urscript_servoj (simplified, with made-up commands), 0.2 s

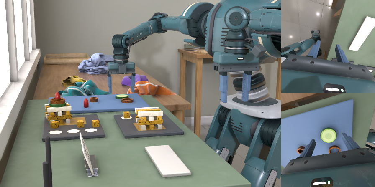R joints 76 93 -91 122 -97 76 -46, 317 -411 50, 0 1 -100, -97 25 0, 87. L joints 113 83 -106 134 -83 93 -54, 309 316 157, 0 0 -100, 97 -25 0, 50. Torso joints 416. Base. Camera 999 1126 382, -44 -87 -20, -89 45 0
right: servoj([1.3291, 1.6248, -1.5939, 2.1236, -1.6911, 1.3332, -0.8037])
right: rq_move(53)
left: servoj([1.9664, 1.4522, -1.8466, 2.3380, -1.4547, 1.6255, -0.9461])
left: rq_move(139)
set_torso([0.416])
set_base([0.000, 0.000, 0.0000])

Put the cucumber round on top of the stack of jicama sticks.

right: servoj([1.2953, 1.6114, -1.6188, 2.1118, -1.7211, 1.2840, -0.7954])
right: rq_move(89)
